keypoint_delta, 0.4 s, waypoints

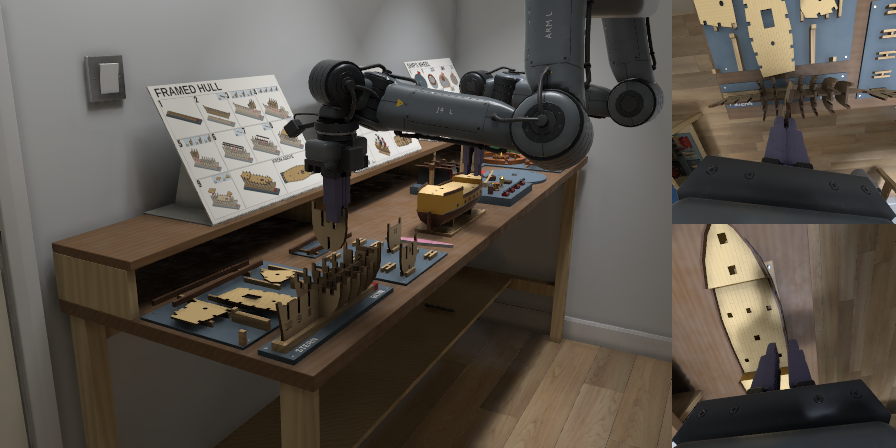R 340 334 1614, 0 100 -1, 86 0 -51, 16. L 0 284 1031, 0 100 1, 73 0 68, 4. Base. Camera 1277, 0 28 96, 100 1 0

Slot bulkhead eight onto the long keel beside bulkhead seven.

R500500500 L469516437492501500506501499 B500500500
